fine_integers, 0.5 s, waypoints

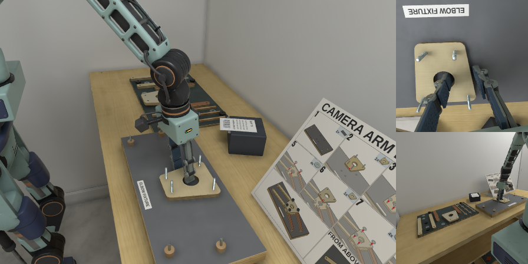R 496 -345 57, 13 4 -99, -24 97 1, 47. Base. Camera 302 -897 541, 33 78 -53, 93 -36 5
49574,-34539,5660,-3564,29891,321,4663,0,0,0

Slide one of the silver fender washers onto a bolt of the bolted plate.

49569,-34224,8686,-3560,29872,301,4760,-11,12,-4
